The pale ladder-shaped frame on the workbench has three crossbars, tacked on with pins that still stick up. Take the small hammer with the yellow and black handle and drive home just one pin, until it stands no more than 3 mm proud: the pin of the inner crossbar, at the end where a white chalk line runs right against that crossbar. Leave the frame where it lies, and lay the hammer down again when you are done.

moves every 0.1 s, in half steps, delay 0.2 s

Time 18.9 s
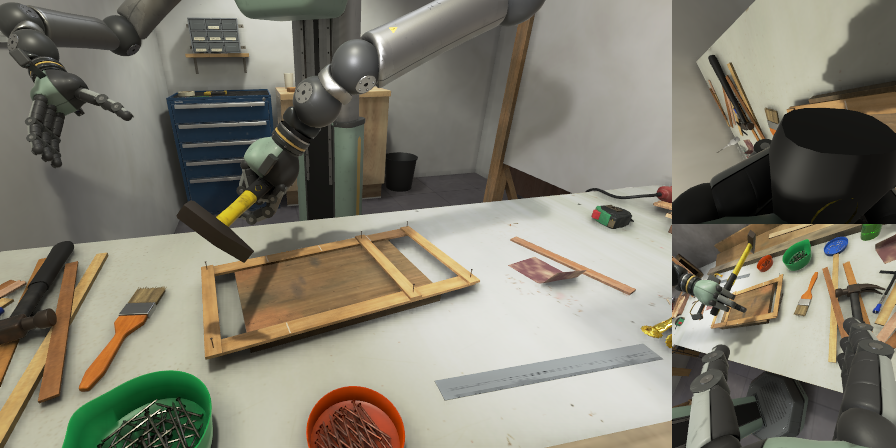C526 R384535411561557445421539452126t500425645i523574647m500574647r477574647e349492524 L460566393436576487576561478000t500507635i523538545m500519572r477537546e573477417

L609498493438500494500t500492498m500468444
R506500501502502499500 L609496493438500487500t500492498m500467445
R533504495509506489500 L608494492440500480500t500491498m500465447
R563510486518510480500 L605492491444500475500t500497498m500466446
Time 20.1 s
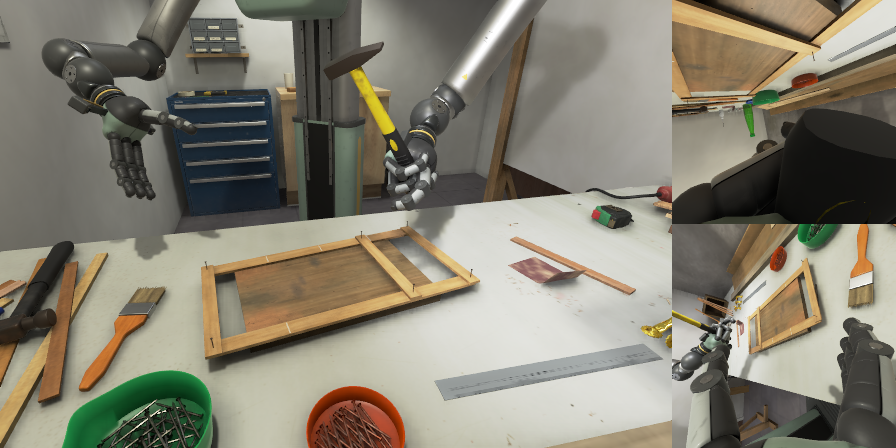C526 R428546399571551452436575485126t500425645i523574647m500574647r477574647e375510507 L527562386465545418577464447000t500506633i523538544m500518568r477537546e590467434

R611532471521512478500e607526461 L572496502465498456500e506534552
R610532469523512477500e601514463 L566492501467498455500m500463455e509530566
R608540470524514474500e592504461 L565490504468498454500e508528572
R596546473524514474500e573496462 L558488504470498455500e504526570
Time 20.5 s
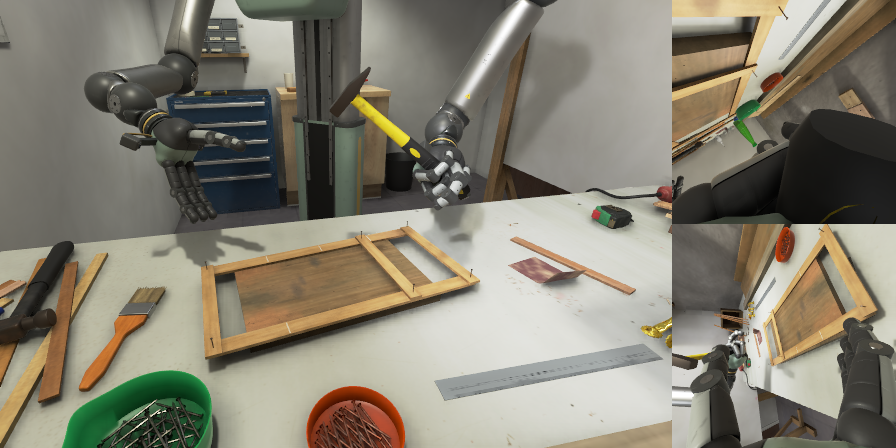C526 R454553391576546454450586504126t500425645i523574647m500574647r477574647e398516499 L543561385478531408557427462000t500506633i523539543m500518568r477537546e591474445

R565546482518512480500 L552486506471496454500e500528570
R534536489512508489500 L547484505473496453500e497526570
R511520498505504494500 L541482506475496452500i500450477e492526571
L533484509477496455500e487526567
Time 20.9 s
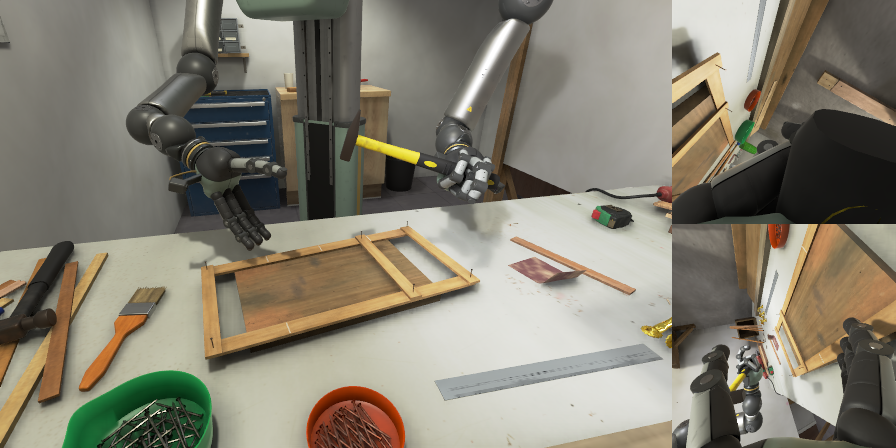C526 R469563386579541454464591520126t500425645i523574647m500574647r477574647e409515492 L556558385488515402526405482000t500507633i523539543m500518568r477537546e591480460

L524486508482496466500e487520552
L516490506489496481500e491512533
L507494503495498493500e496504515
hold
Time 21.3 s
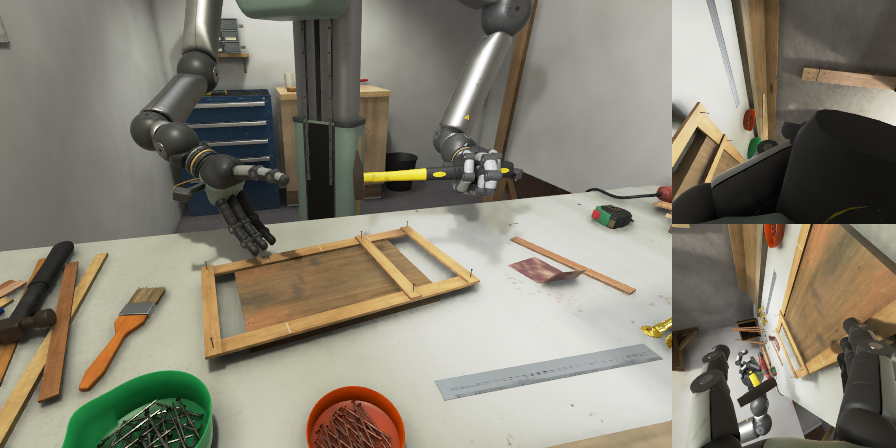C526 R469564386579540454465592521126t500425645i523574647m500574647r477574647e410514492 L561555386492504400500400496000t500507633i523539543m500518568r477537546e588485470

hold
hold
hold
hold
R499496503
